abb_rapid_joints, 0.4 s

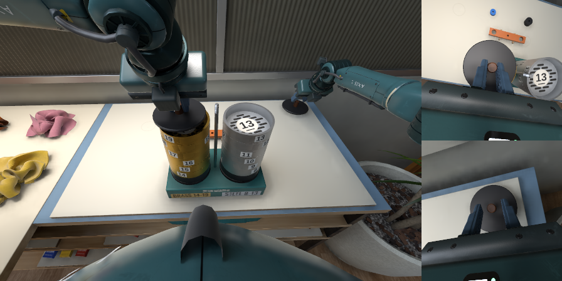R joints 83 36 -97 41 -89 44 7, 722 -386 61, 56 1 -83, 1 -100 -1, 36. L joints 119 27 -91 123 -92 89 96, 398 50 274, 50 0 -87, 0 -100 1, 17. Torso joints 313. Base. Head -2 47. Camera 109 -3 481, 68 -2 -73, -3 -100 0
T_ROB_R: MoveAbsJ [82.9,36.0,-97.2,41.4,-89.0,44.2,6.9], vmax, fine, tool0;
T_ROB_R: g_MoveTo 36.3;
T_ROB_L: MoveAbsJ [118.7,26.9,-91.4,122.8,-92.1,88.7,96.3], vmax, fine, tool0;
T_ROB_L: g_MoveTo 17.2;
Set_torso [313.3];
Set_base [0.0,0.0,0.0];
Set_head [-2.0,46.9];

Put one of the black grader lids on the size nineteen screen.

T_ROB_R: MoveAbsJ [81.0,34.7,-97.1,39.5,-89.1,42.5,6.4], vmax, fine, tool0;
T_ROB_R: g_MoveTo 9.3;
T_ROB_L: MoveAbsJ [117.4,25.5,-92.5,123.3,-94.1,87.9,98.4], vmax, fine, tool0;
T_ROB_L: g_MoveTo 9.5;
Set_base [-0.2,0.0,0.0];
Set_head [-1.9,46.9];
